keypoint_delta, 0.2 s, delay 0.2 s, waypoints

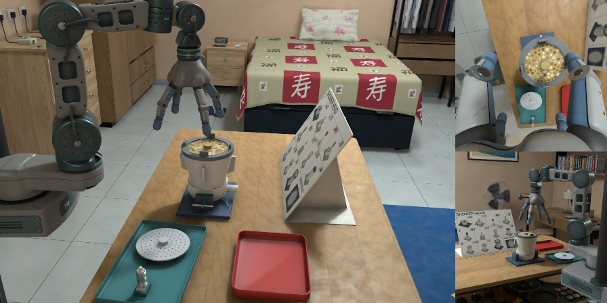R -95 407 1108, 0 100 0, 52 0 -86, 160, tips 0 -93 158, 93 0 158, 0 93 158, -93 0 158. Base. Camera 675, 0 41 91, 100 -1 0

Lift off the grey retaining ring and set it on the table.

R531519518605499526396500475t500500500i500500500m500500500r500500500 B500500500
